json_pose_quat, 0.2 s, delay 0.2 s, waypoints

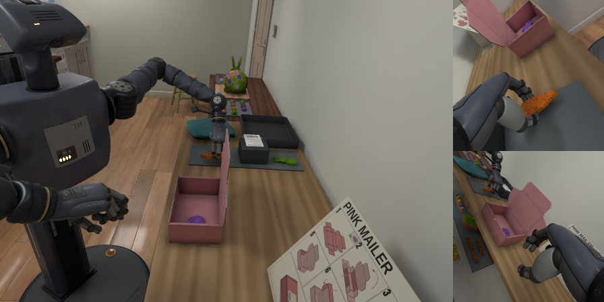R 389 -120 984, 12 32 -94, 32 88 34, 34, tips 15 22 125, 24 71 126, 6 71 125, -10 40 66, -22 39 60. L 302 489 826, 0 0 -100, -61 79 0, 27, tips 15 -24 124, 23 -66 125, 6 -67 125, -10 -43 56, -22 -42 51. Base. Camera 794 -402 1428, -38 78 -50, 87 48 8
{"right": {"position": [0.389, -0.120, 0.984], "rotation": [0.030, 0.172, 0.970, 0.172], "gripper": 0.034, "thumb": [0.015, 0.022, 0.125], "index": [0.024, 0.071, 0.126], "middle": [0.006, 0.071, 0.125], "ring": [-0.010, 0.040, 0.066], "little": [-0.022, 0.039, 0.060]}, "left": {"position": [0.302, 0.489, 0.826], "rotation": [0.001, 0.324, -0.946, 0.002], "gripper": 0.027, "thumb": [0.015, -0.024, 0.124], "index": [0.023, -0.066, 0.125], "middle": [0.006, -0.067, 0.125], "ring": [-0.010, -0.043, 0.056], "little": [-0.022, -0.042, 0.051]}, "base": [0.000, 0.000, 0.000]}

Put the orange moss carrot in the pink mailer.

{"right": {"position": [0.388, -0.122, 0.984], "rotation": [0.032, 0.168, 0.971, 0.169], "thumb": [0.015, 0.023, 0.125], "index": [0.024, 0.072, 0.126], "middle": [0.006, 0.072, 0.126]}, "left": {"position": [0.302, 0.489, 0.873], "gripper": 0.013, "thumb": [0.016, -0.037, 0.121], "index": [0.023, -0.059, 0.124], "middle": [0.006, -0.060, 0.122], "ring": [-0.011, -0.043, 0.056], "little": [-0.021, -0.042, 0.051]}, "base": [0.000, 0.000, -0.001]}
